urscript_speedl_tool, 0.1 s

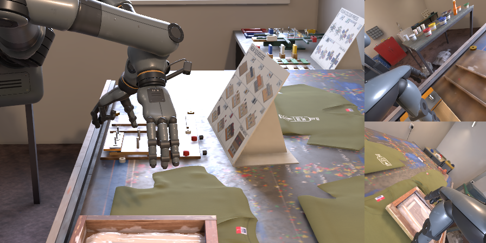R -39 466 1206, -1 100 1, 21 1 -98, 96, tips 17 -13 122, 29 106 123, 6 107 125, -18 107 121. L -201 585 1747, 7 99 14, 97 -3 -24, 96, tips 17 9 123, 29 -104 124, 6 -104 125, -13 -40 66. Base. Camera 657, 0 32 95, 100 0 0

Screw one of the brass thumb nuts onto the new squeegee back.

speedl(in_tool([0.000, 0.000, 0.000, 0.00, 0.00, 0.00]), a=5) # right
rq_move(0) # right
set_thumb([0.000, 0.000, 0.000]) # right
set_index([0.000, 0.000, 0.000]) # right
set_middle([0.000, 0.000, 0.000]) # right
set_ring([0.000, 0.000, 0.000]) # right
speedl(in_tool([0.085, -0.031, 0.000, 0.03, -0.06, -0.20]), a=5) # left
rq_move(65) # left
set_thumb([0.000, -0.028, 0.001]) # left
set_index([-0.002, 0.036, 0.000]) # left
set_middle([0.000, 0.026, 0.000]) # left
set_ring([0.000, 0.000, 0.000]) # left
set_base([0.000, 0.000, 0.00])
